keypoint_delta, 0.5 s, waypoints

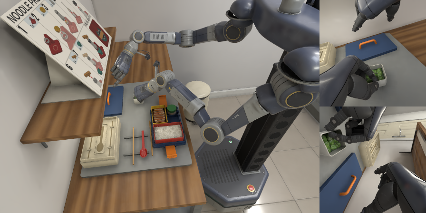R -263 587 789, -71 70 -7, 10 0 -99, 71, tips 15 -12 123, 15 106 124, 6 43 74, -10 41 66, -21 40 59. L -126 678 748, -5 90 44, 100 0 10, 0, tips 17 -41 122, 19 -53 124, 6 -44 64, -10 -41 58, -22 -41 53. Base. Camera 1534, -4 72 70, 100 5 0

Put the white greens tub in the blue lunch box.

R500500500501500488499500512t500509502i500491502m500500500r500499500l499500500 L521448484497501499497500499t501485494i501515493m500499499r500499498l500499498 B500500500
